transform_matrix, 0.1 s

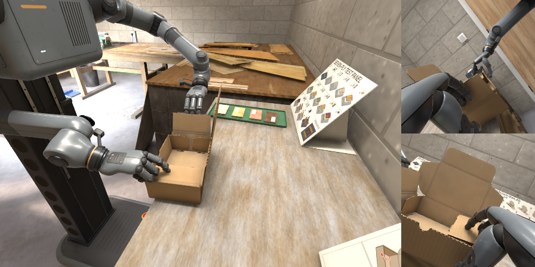R 400 -112 63, 42 31 -85, 89 3 45, 44, tips 17 5 124, 27 88 125, 6 44 75, -13 40 66. L 424 167 108, 6 -47 -88, -12 87 -47, 39, tips 17 -18 124, 26 -74 125, 6 -74 124, -15 -75 121. Base. Camera 633 -460 454, -22 82 -53, 96 26 0
right matrix: -0.163 0.891 0.424 0.400 0.952 0.029 0.306 -0.112 0.261 0.454 -0.852 0.063; gripper: 0.044; thumb: 0.017 0.005 0.124; index: 0.027 0.088 0.125; middle: 0.006 0.044 0.075; ring: -0.013 0.040 0.066
left matrix: -0.992 -0.116 0.056 0.424 -0.129 0.874 -0.469 0.167 0.005 -0.472 -0.881 0.108; gripper: 0.039; thumb: 0.017 -0.018 0.124; index: 0.026 -0.074 0.125; middle: 0.006 -0.074 0.124; ring: -0.015 -0.075 0.121
base: 0.000 0.000 0.000

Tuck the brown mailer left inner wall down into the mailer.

right matrix: -0.162 0.892 0.422 0.401 0.952 0.029 0.306 -0.112 0.261 0.451 -0.853 0.062; gripper: 0.043; index: 0.027 0.085 0.125
left matrix: -0.992 -0.116 0.058 0.428 -0.130 0.872 -0.471 0.128 0.004 -0.475 -0.880 0.126; ring: -0.015 -0.074 0.121
